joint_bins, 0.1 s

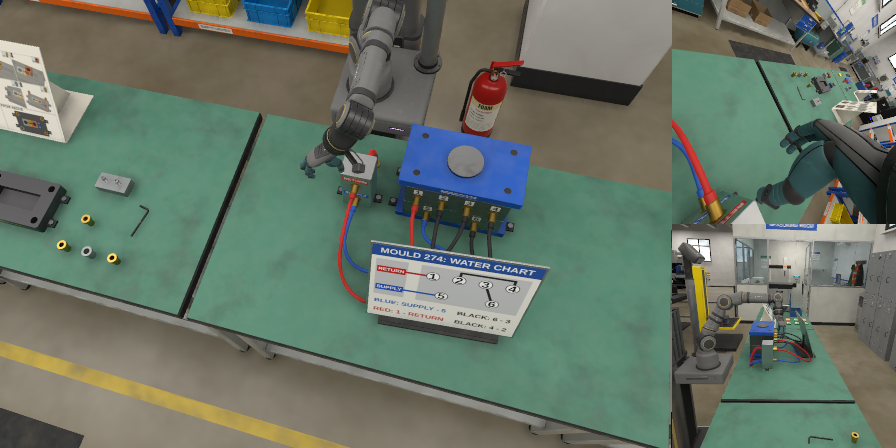R joints -36 24 -37 72 -14 86 73, 506 2 244, -13 12 -98, 29 -94 -16, 58, tips 12 4 104, 18 75 105, 4 75 105. Torso joints 529. Base. Camera 1055 246 1268, -38 -17 -91, -26 96 -7

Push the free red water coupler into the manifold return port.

128 127 128 129 128 128 128 190 128 128 128 128 128 128 128 128 128 128 128 128 128
